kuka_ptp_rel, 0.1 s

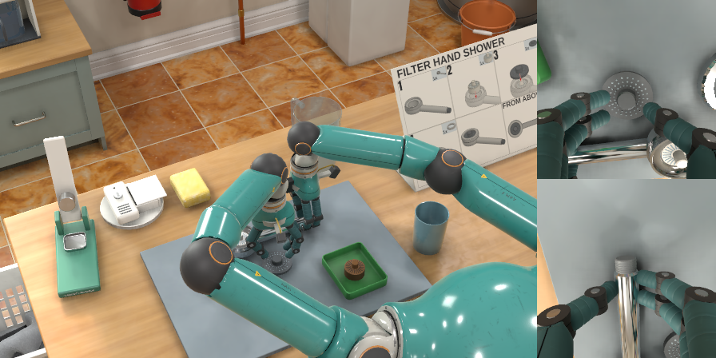R joints 134 3 -74 38 98 -97 -122, 515 189 35, 0 0 -100, -99 -11 0, 17, tips 0 -17 145, 12 17 145, -12 17 145. L joints -2 130 39 113 -56 77 125, 423 286 57, 0 -5 -100, 13 99 -4, 33, tips 0 26 145, 12 -25 146, -12 -25 146. Torso joints 368. Base. Camera -691 636 1351, 70 -21 -68, -31 -95 -2

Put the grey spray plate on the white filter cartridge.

R: GRIP(2.3)
L: PTP_REL {A1 -0.53, A2 0.07, A3 -0.34, A4 0.43, A5 -0.44, A6 -0.95, A7 0.14}
